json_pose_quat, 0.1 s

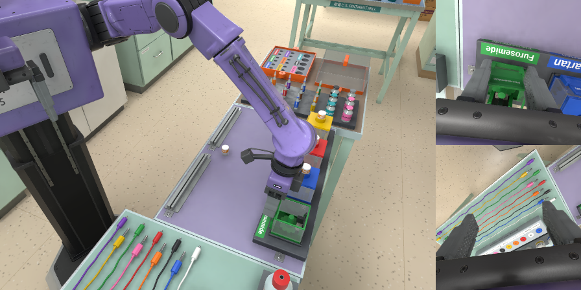R 355 -47 410, 0 0 -100, 0 100 0, 94. L 582 352 91, -3 -11 -99, -43 90 -9, 49. Base. Camera 840 -46 704, -56 48 -68, 65 76 0
{"right": {"position": [0.355, -0.047, 0.410], "rotation": [0.000, 0.001, 1.000, 0.000], "gripper": 0.094}, "left": {"position": [0.582, 0.352, 0.091], "rotation": [0.026, 0.221, -0.973, 0.053], "gripper": 0.049}, "base": [0.000, 0.000, 0.000]}

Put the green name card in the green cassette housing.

{"left": {"position": [0.584, 0.349, 0.079], "rotation": [0.038, 0.223, -0.974, 0.012], "gripper": 0.039}}
